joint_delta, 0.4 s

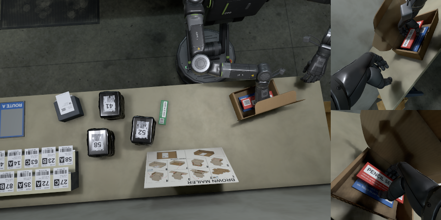R joints 83 5 -82 84 45 -81 68, 540 90 62, 0 0 -100, 99 17 0, 52, tips 15 14 124, 21 81 125, 4 81 125, -13 81 122, -28 78 109. L joints 61 76 -44 121 75 -67 16, 456 313 154, 12 4 -99, -90 42 -9, 30, tips 15 -25 124, 21 -69 125, 4 -70 125, -13 -70 122, -27 -71 109. Torso joints 266. Base. Camera 723 -453 1339, -15 2 -99, 14 99 0

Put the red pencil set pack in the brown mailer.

R472501485493473523509502t500499500i500502500m500502500r500501500l500502500 Lt500500500i500500500m500500500l500500500 B500500500
